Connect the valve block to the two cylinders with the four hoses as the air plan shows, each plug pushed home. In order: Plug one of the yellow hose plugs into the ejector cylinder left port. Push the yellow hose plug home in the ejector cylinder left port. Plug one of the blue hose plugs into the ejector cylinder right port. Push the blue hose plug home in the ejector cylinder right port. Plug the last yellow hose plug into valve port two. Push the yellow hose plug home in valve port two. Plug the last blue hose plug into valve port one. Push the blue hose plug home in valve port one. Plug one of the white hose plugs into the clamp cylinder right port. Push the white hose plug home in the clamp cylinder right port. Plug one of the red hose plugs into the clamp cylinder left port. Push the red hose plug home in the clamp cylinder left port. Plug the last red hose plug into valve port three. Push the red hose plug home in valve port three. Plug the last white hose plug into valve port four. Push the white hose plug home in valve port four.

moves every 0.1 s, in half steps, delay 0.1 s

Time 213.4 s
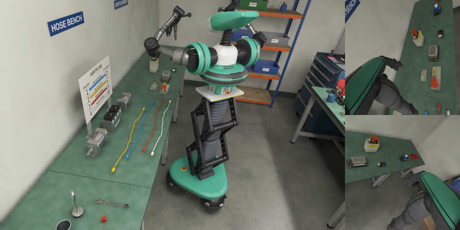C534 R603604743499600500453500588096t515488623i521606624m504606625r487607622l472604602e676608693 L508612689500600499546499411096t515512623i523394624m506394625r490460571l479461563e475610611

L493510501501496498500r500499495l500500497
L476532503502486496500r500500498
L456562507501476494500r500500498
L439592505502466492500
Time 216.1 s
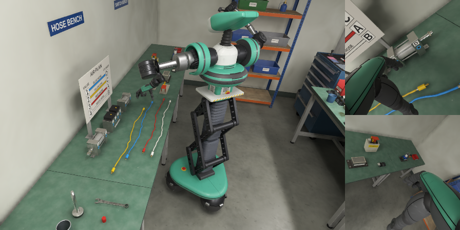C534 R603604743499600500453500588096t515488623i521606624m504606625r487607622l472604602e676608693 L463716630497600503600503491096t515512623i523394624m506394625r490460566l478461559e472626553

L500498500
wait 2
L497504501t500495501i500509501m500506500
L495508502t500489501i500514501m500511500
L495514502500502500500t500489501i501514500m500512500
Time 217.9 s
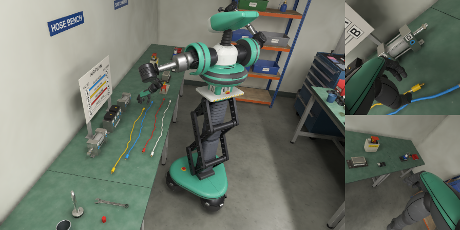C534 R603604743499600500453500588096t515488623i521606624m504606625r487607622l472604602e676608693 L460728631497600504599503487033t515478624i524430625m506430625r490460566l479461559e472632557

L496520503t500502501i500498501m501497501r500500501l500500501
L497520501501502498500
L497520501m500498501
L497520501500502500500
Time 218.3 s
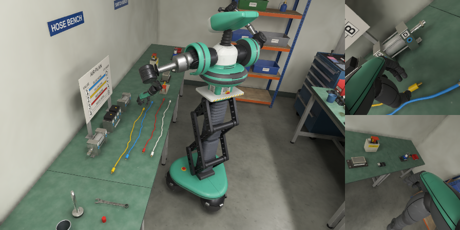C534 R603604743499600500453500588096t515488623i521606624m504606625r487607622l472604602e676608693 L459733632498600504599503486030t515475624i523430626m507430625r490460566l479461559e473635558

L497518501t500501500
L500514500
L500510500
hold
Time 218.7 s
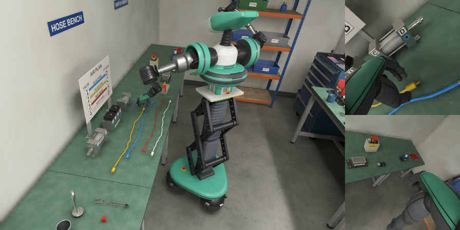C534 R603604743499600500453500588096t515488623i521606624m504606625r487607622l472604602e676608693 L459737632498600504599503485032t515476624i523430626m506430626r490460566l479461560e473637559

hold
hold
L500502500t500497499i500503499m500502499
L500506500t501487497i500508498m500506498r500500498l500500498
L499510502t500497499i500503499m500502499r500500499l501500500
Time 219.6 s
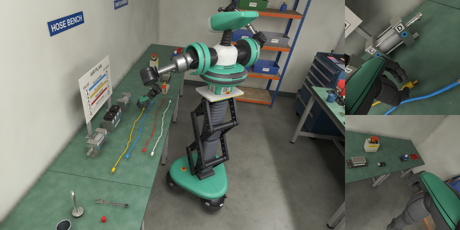C534 R603604743499600500453500588096t515488623i521606624m504606625r487607622l472604602e676608693 L458740632498600504599503486018t515468623i523435625m506434624r490460565l479461559e473639560

L498512499i501498501
L498512499
L500512500i500499500
L500510500
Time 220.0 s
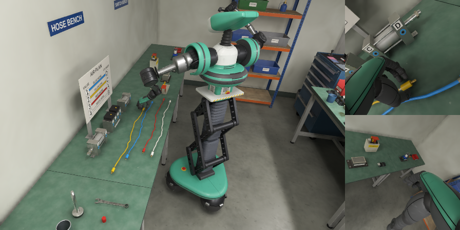C534 R603604743499600500453500588096t515488623i521606624m504606625r487607622l472604602e676608693 L458743632498600504599503486025t515473624i524433626m506433626r490460566l478461560e474641561

L500510500
L500500500
Lt501501501
hold
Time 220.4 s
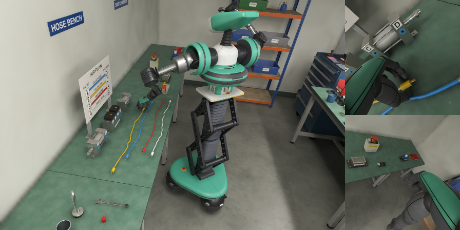C534 R603604743499600500453500588096t515488623i521606624m504606625r487607622l472604602e676608693 L458743632498600504599503486025t515473624i524433626m506433626r490460566l478461560e474641561

Lt501500500
hold
hold
L503502499497500501500t501494500i500506500m500505500
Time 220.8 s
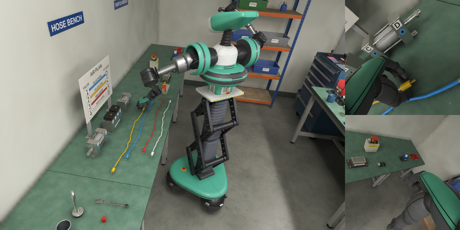C534 R603604743499600500453500588096t515488623i521606624m504606625r487607622l472604602e676608693 L458743632498600504599503486026t515474624i524433626m506433626r490460566l478461560e474641561

L503504499t500495500
L503504499t500495500i500506500m500506500
Lt500494500i500506500m500506500
Li500506500m500506500
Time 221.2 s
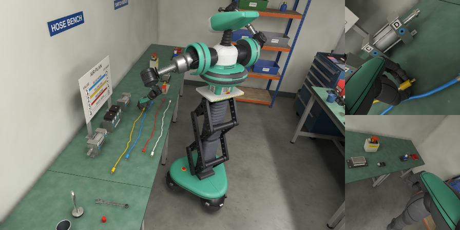C534 R603604743499600500453500588096t515488623i521606624m504606625r487607622l472604602e676608693 L459743632498600503599503486017t515470625i524439626m506438626r490460566l478461560e474641562

Lt500494500i500506500m500506500
Lt500497499i500505499m500501499
Lt503474490i497512495m499511494r500500499l501500499
L498506499t507453474i495521489m499521487r500500497l501500497
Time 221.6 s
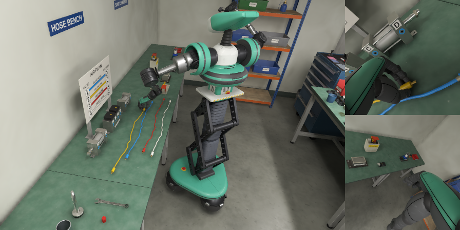C534 R603604743499600500453500588096t515488623i521606624m504606625r487607622l472604602e676608693 L459743632498600503599503486012t515470625i524444626m506442626r490460566l478461560e474641561

Lt511442457i493528483m498527482
L496498498m499527482r500500497l501500497
L496492498500498500500t511444458i493529483r500500497l501500498
L497488501500492500500l500500498
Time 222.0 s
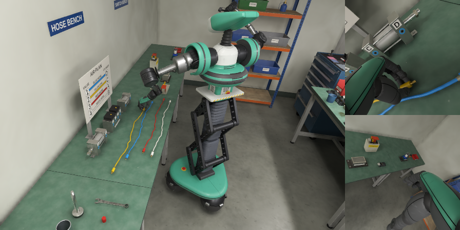C534 R603604743499600500453500588096t515488623i521606624m504606625r487607622l472604602e676608693 L459743632498600503599503486007t514466624i524445625m506443625r490460562l479461556e474641561

L499484502501486498500r500500497l500500498
L502482501501478498500
L500482500502470496500t511445459m498528481r500499497l500499498
L500484500500466496500
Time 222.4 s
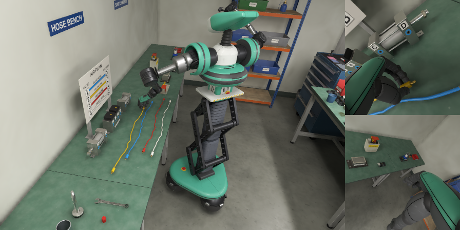C534 R603604743499600500453500588096t515488623i521606624m504606625r487607622l472604602e676608693 L459740632499600503600501499007t514466624i524445625m506443625r490460559l479461554e474641562

L500486500500464496500
L500486500500464496500r499499498l500499498
L498486499500466496500
L500488500500466496500
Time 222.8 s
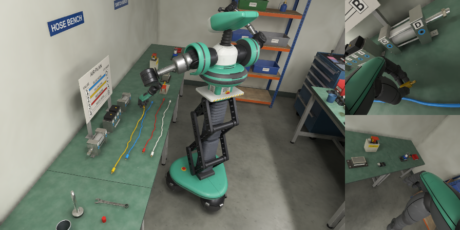C534 R603604743500600500453500588096t515488623i521606624m504606625r487607622l472604602e676608693 L459737632501600504597498525007t514466624i524445625m506443625r490459557l478459552e474643564

L500488500502466496500r500498499l500499500
L501488498500466496500
L501488498500466496500
L499488497500464496500
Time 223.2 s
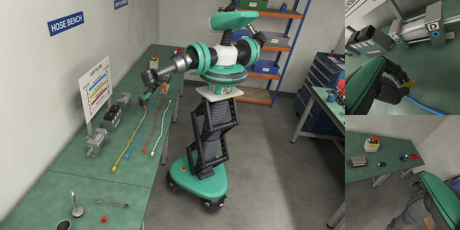C534 R603604743499600500453500588096t515488623i521606624m504606625r487607622l472604602e676608693 L459734632503600505587495549007t514466624i524445625m506443625r490457556l478458551e474644566

L499486497500464496500
L500486500502466496500e498498513
L501486498502466496500
L499486497500468496500
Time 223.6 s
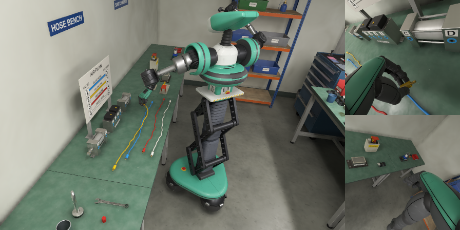C534 R603604743499600500453500588096t515488623i521606624m504606625r487607622l472604602e676608693 L459731632505600507572492569007t514466624i524445625m506443625r490457556l478458551e474645569

L498486495500472496500
L496486494502478496500
L495488493501486498500
L496492495
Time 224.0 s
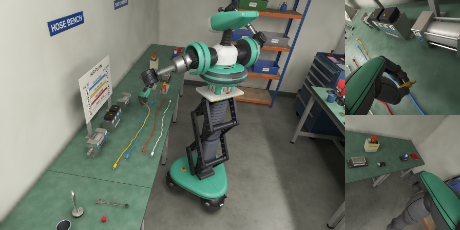C534 R603604743499600500453500588096t515488623i521606624m504606625r487607622l472604602e676608693 L458728631506599508557489582007t514466624i524445625m506443625r490457556l478458551e474645570

L497496496498498499500
hold
hold
hold
hold
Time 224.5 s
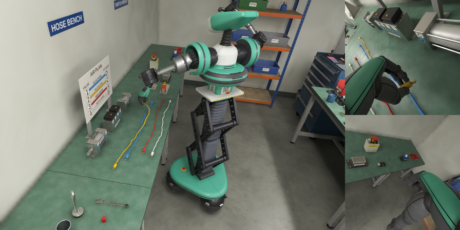C534 R603604743499600500453500588096t515488623i521606624m504606625r487607622l472604602e676608693 L458728630507599508555490583007t514466624i524445625m506443625r490457556l478458551e474644570

L488502489503490499500
L474504480506480501500
L465506475507474499500
L463508476507470499500
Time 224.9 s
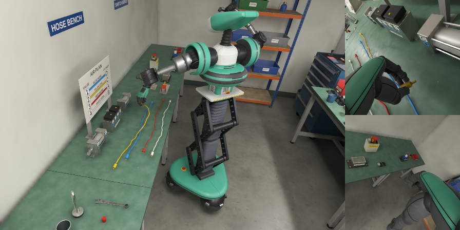C534 R603604743499600500453500588096t515488623i521606624m504606625r487607622l472604602e676608693 L454728628505599511547488587007t514466624i524445625m506443625r490457556l478458551e474644568

L460506477509466500500i493530482m498528482
L460504482509466500500
L459506488509468500500
L456506493509470500500
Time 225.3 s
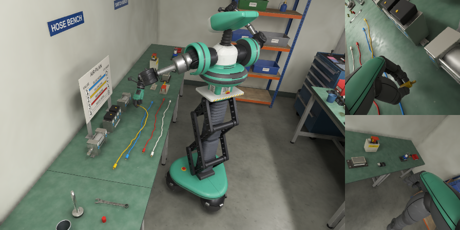C534 R603604743499600500453500588096t515488623i521606624m504606625r487607622l472604602e676608693 L446730624503598518525482595007t514466624i523445625m506443625r490457556l478458551e473642566

L451504495505476498500
L449504499503484499500
L462504500502492501500
L477500502
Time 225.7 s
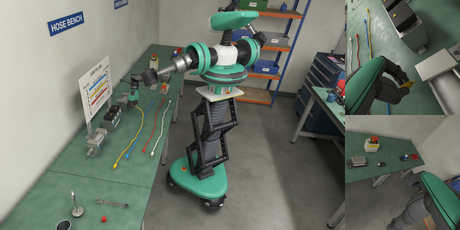C534 R603604743499600500453500588096t515488623i521606624m504606625r487607622l472604602e676608693 L435732623500598522509478597007t514466624i523445625m506443625r490457556l478458551e474644569

L490498502
hold
hold
hold
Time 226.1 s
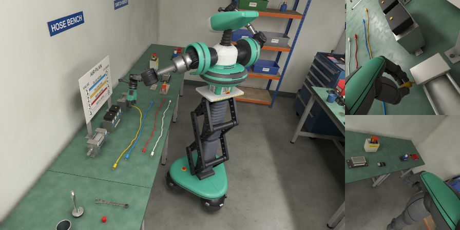C534 R603604743499600500453500588096t515488623i521606624m504606625r487607622l472604602e676608693 L433731623499598522509478597007t514466624i523445625m506443625r490457556l478458551e474645570

hold
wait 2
L494498499
L489498499
L489498499
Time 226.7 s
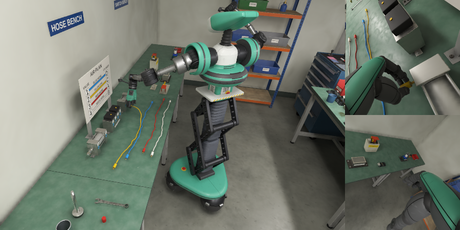C534 R603604743499600500453500588096t515488623i521606624m504606625r487607622l472604602e676608693 L432731623499598522509478597007t514466624i523445625m506443625r490457556l478458551e474645570

L491498500
L493498501
L493498501
hold
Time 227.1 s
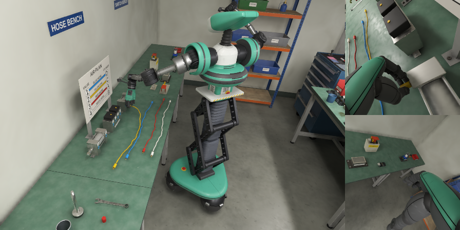C534 R603604743499600500453500588096t515488623i521606624m504606625r487607622l472604602e676608693 L431731623500598522509478597007t514466624i523445625m506443625r490457556l478458551e474645571

L497498501
hold
hold
L495500502
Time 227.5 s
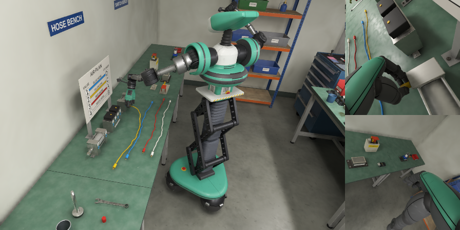C534 R603604743499600500453500588096t515488623i521606624m504606625r487607622l472604602e676608693 L430731623499598522509478597006t514465624i523445625m506443625r490457556l478458551e474645572

L492500503
L487498503t512447460i493530481m498529480
L485498503
L482500504t513446460i493532481m498531479
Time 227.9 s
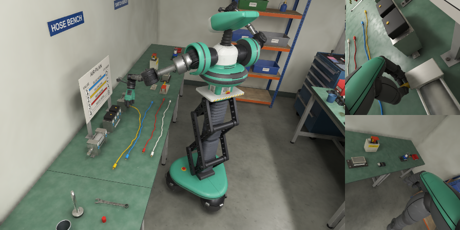C534 R603604743499600500453500588096t515488623i521606624m504606625r487607622l472604602e676608693 L429731624499598522509478597000t515451619i523451623m505451621r490457556l478458551e474645572

L489504503t509461468i494523486m498521486
L492500503t500507506i501497503m501498504r500503510l501503509
L500500500500500500500t501504504i500497502m501497503l501503508
Lt504480490i497511495m499509495r500501506l501501505
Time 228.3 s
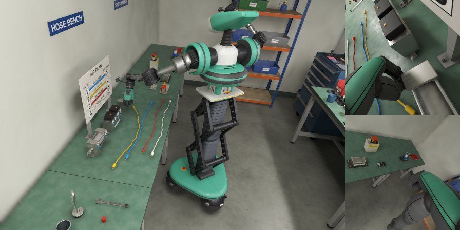C534 R603604743499600500453500588096t515488623i521606624m504606625r487607622l472604602e676608693 L428731624500598522509478597000t515453622i524449625m506450624r490459561l479460556e474646574

Lt508458469i493526486m498523484r500499498l500499498
L498500499t510453461i492530482m499526481r500500497l501500497
Lt510459463i493528483m500521484r500500497l501500498
Lt508467469i494524484m499512490l500500498
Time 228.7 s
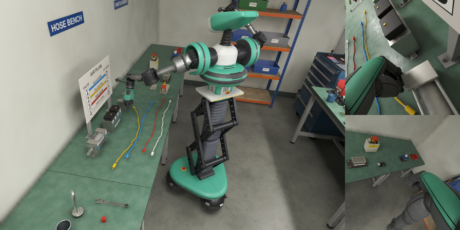C534 R603604743500600500453500588096t515488623i521606624m504606625r487607622l472604602e676608693 L428732624500598522509478597000t515440616i523453623m505461617r490459562l479460556e474646574

L511498501500502500500t505476479i496517488m499505495
L526496502499508502500t501502499i501498497m499488504r500500502l500500502
L531498505496518503500t498531509i504480502m499474508l500501504
L527500509494528504500t497539510i505475502m499469508
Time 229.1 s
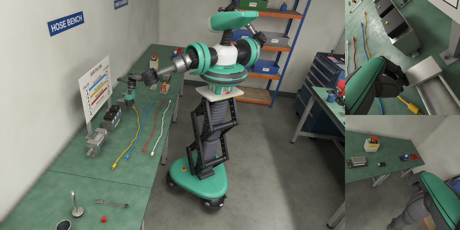C534 R603604743499600500453500588096t515488623i521606624m504606625r487607622l472604602e676608693 L431731624500598521513479597000t515440615i523452621m505458616r490459562l479460556e474645572

L520500513493532505500i505477503m498471508r500500502l500500502
L518500514491534504500t496534508r500500502l501500501
L517502515491536504500t499511501i499496501m501494501r500500502
L514502516493536505500t501503500m502499500r500500502
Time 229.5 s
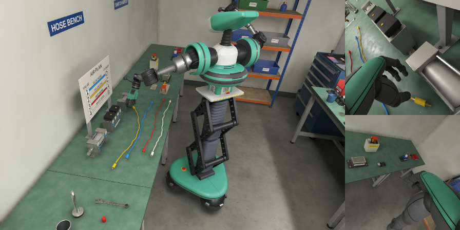C534 R603604743499600500453500588096t515488623i521606624m504606625r487607622l472604602e676608693 L435731627501599516537485592035t512477625i528428624m503428624r490459565l479461559e474645571

L511502517493536505500t502500500i497501501
L510502516492534507500m501501501
L509504518493534505500
L506506519493536505500i499501500
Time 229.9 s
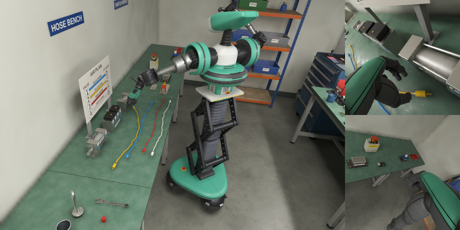C534 R603604743499600500453500588096t515488623i521606624m504606625r487607622l472604602e676608693 L438732630500600510560492580035t514478625i525428625m505428625r490459566l479461559e474646571

L506508519493536505500t501499499
L506508519493534505500
L504510518493532505500i499501500m501501500
L500512518495532506500
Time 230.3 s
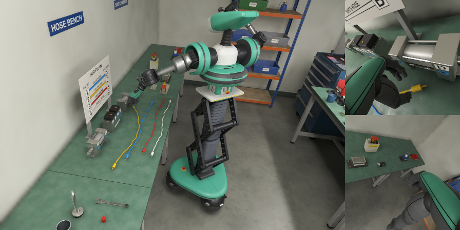C534 R603604743499600500453500588096t515488623i521606624m504606625r487607622l472604602e676608693 L439733634498600505579498561034t514477624i524429625m505428625r490459566l479461559e474646572

L497514514495526504500
L495514509496518503500
L495510504
L497504501499502502500
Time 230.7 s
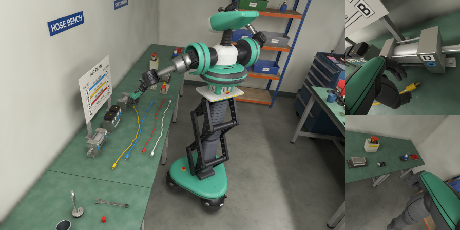C534 R603604743499600500453500588096t515488623i521606624m504606625r487607622l472604602e676608693 L438736636496600502588503547033t514477624i524430625m506429625r490459566l479461559e475648573

hold
L500500500
Lm500501500
L500504500t501496500i500503500m500505500
L501512498501502498500m500505500e497496505
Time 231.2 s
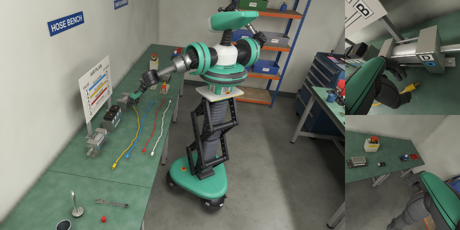C534 R603604743499600500453500588096t515488623i521606624m504606625r487607622l472604602e676608693 L438737637495600502588503547032t515477624i524430625m506430625r490459566l479461559e475648574

L503522499t500496500i500504500m500505500e501502507
L502526501t500496500i500504500m500505500
L502526501t500496500m500505500
L500518500t500496500i500504500m500505500
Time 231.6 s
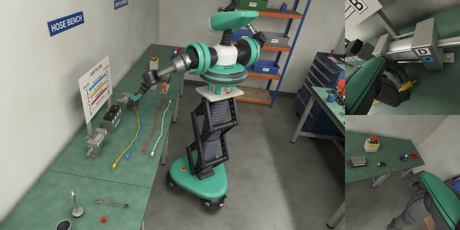C534 R603604743499600500453500588096t515488623i521606624m504606625r487607622l472604602e676608693 L438742637496600502589502546021t515472624i524435625m506437625r490459566l479461559e476649575

L501510498t500496500i500504500m500505500
Lt500496500m500505500
Lt500496500i500504500
Lt500501500i500504500m500500499
